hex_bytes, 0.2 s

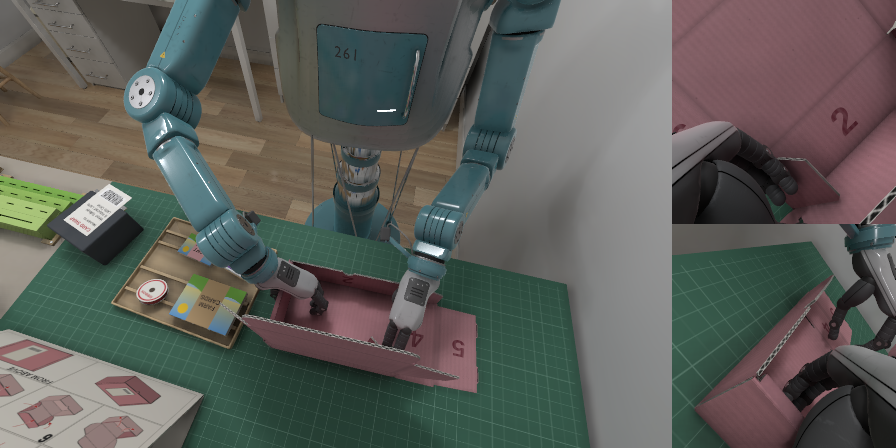R -73 609 185, -10 99 -14, 97 7 -21, 59, tips 15 9 124, 21 81 125, 4 85 125. L 107 588 110, -16 91 -37, 30 40 86, 28, tips 15 -25 124, 21 -68 125, 5 -68 125. Base. Camera 630, 1 86 52, 100 -1 0

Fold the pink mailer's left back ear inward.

80080080080080080054580080080080580F8028008008008AE7628618BA7DF824B62800800800800800800800800800800800800
